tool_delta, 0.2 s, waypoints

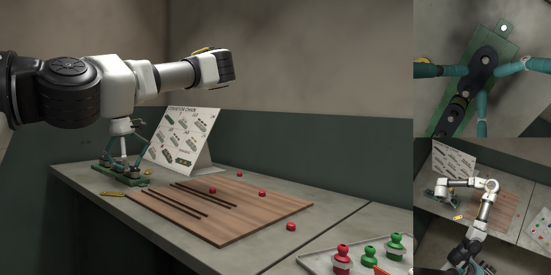R -258 262 967, 14 99 8, -73 16 -66, 37, tips 0 -27 167, 20 13 167, -21 12 167. Base. Camera 285, 0 13 99, 100 -2 0

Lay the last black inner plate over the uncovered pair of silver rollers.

R500499500500500500504t500497500i501501500m499501500 B500500500
